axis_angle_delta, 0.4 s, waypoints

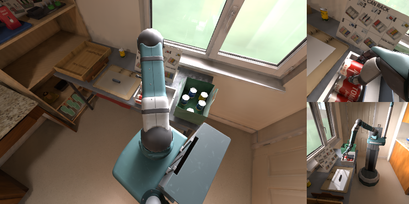R 451 -382 918, 30 21 -93, 23 -96 -14, 47, tips 15 15 124, 22 76 125, 4 77 126. Base. Head -52 58. Camera -17 118 1742, 32 -42 -85, -79 -61 0

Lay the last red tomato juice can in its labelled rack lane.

position: -0.1 0.0 -0.7; rotation: -0.82 -0.58 -0.03 1.4; gripper: 3.2; thumb: 0.4 3.3 -0.8; index: -0.1 -2.1 -0.5; middle: 0.0 -1.2 -0.4
base: 0.0 0.0 0.0
